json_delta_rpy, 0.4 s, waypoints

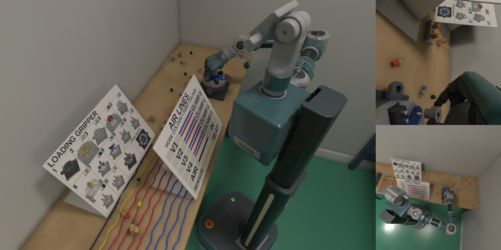R 497 -228 133, 53 -4 -85, 7 100 -1, 10, tips 15 30 124, 16 65 125, 7 45 63, -10 42 56, -22 42 51. Base. Camera -187 590 884, 49 -48 -73, -70 -72 0

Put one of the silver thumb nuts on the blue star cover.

{"arm": {"position": {"x": 0.1, "y": -2.5, "z": -8.7}, "rotation": {"roll": 1.1, "pitch": -1.0, "yaw": 0.0}, "grip": 0.00, "thumb": {"thumb_x": 1.2, "thumb_y": 10.7, "thumb_z": -2.5}, "index": {"index_x": 1.4, "index_y": -11.1, "index_z": -3.0}, "ring": {"ring_x": -0.1, "ring_y": 0.2, "ring_z": -0.1}, "little": {"little_x": 0.3, "little_y": 0.0, "little_z": -0.1}}, "base": {"forward": -0.2, "left": 0.1, "turn_left": 0.0}}
